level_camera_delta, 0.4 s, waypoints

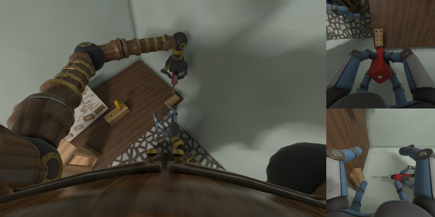R -3 907 376, -42 0 91, 64 -70 30, 144, tips 0 -82 179, 81 0 179, 0 82 179, -82 1 179. L 81 755 588, 1 100 0, -100 1 8, 35, tips 0 27 178, 27 0 178, 0 -27 178, -27 0 178. Base. Camera 1076, 0 91 42, 100 0 0

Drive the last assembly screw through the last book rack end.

R499500500500500500499t500500500i500500500m500500500r500500500 L432364435499500500485t500467479i454501464m501547465r548499463 B500500500
